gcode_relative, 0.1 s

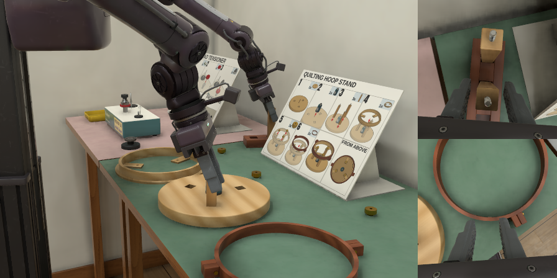R 337 -296 153, 34 -9 -93, -26 -97 0, 30. L 635 425 101, 39 0 -92, -1 -100 0, 42. Base. Camera 218 -1120 471, 12 95 -27, 99 -13 0

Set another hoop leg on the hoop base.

T2 G91 G1 X0.0 Y0.0 Z0.0 A0.0 B0.0 C0.0 S9.4
